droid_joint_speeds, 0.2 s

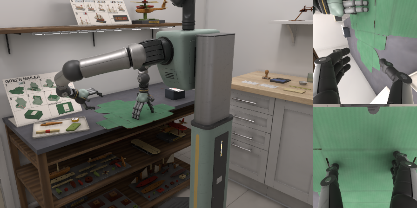R joints 94 9 -121 105 -60 -4 92, 423 -16 818, 1 0 -100, -4 100 0, 126, tips 0 -76 145, 23 75 146, 0 75 147, -23 75 146. L joints 72 56 -91 73 -43 52 23, 589 231 922, 4 -88 -47, 14 47 -87, 72, tips 0 46 145, 23 -44 147, 0 -44 147, -23 -44 147. Torso joints 748. Base. Camera -847 1070 1423, 69 -65 -31, -69 -73 -1

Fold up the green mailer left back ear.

[0.01, -0.03, -0.03, 0.20, -0.01, -0.39, 0.21, 0.06, 0.000, 0.000, 0.000, 0.000, 0.000, 0.000, 0.000, 0.000, 0.000, 0.000, 0.000, 0.000, 0.01, -0.29, -0.21, -0.47, -0.01, 0.41, -0.26, 0.40, 0.000, 0.013, 0.000, 0.000, -0.013, 0.000, 0.000, -0.013, 0.000, 0.000, -0.013, 0.000, -0.001, 0.000, 0.000, 0.00]
